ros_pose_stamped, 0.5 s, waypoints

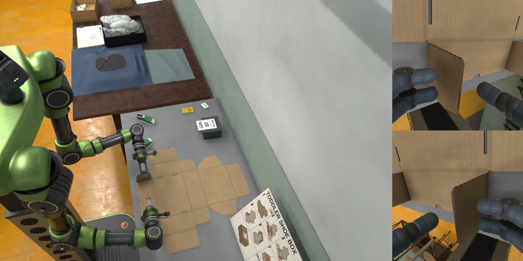R 351 -99 70, 1 56 -83, -1 -83 -56, 41, tips 0 -29 129, 12 28 131, -12 29 131. L 353 110 70, 0 -56 -83, 0 -83 56, 41, tips 0 29 129, 12 -30 131, -12 -28 131. Base. Camera 375 -738 1444, 18 61 -77, 97 -25 3
right_pose: {position: {x: 0.3513, y: -0.0993, z: 0.0701}, orientation: {x: -0.957, y: 0.004, z: -0.003, w: 0.291}}
right_gripper: {position: 0.0407}
right_thumb: {thumb_x: 0.0000, thumb_y: -0.0290, thumb_z: 0.1293}
right_index: {index_x: 0.0115, index_y: 0.0283, index_z: 0.1308}
right_middle: {middle_x: -0.0115, middle_y: 0.0293, middle_z: 0.1311}
left_pose: {position: {x: 0.3525, y: 0.1101, z: 0.0704}, orientation: {x: 0.956, y: -0.001, z: 0.001, w: 0.292}}
left_gripper: {position: 0.0409}
left_thumb: {thumb_x: 0.0000, thumb_y: 0.0290, thumb_z: 0.1292}
left_index: {index_x: 0.0115, index_y: -0.0297, index_z: 0.1314}
left_middle: {middle_x: -0.0115, middle_y: -0.0283, middle_z: 0.1310}
base: {forward: 0.0000, left: 0.0000, turn_left: 0.000}

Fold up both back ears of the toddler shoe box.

right_pose: {position: {x: 0.4608, y: -0.1554, z: 0.0619}, orientation: {x: -0.981, y: 0.004, z: -0.001, w: 0.194}}
right_gripper: {position: 0.0400}
right_thumb: {thumb_x: 0.0000, thumb_y: -0.0295, thumb_z: 0.1291}
right_index: {index_x: 0.0115, index_y: 0.0279, index_z: 0.1311}
right_middle: {middle_x: -0.0115, middle_y: 0.0283, middle_z: 0.1301}
left_pose: {position: {x: 0.4622, y: 0.1652, z: 0.0622}, orientation: {x: 0.981, y: -0.004, z: -0.003, w: 0.194}}
left_gripper: {position: 0.0406}
left_thumb: {thumb_x: 0.0000, thumb_y: 0.0296, thumb_z: 0.1291}
left_index: {index_x: 0.0115, index_y: -0.0279, index_z: 0.1305}
left_middle: {middle_x: -0.0115, middle_y: -0.0284, middle_z: 0.1311}
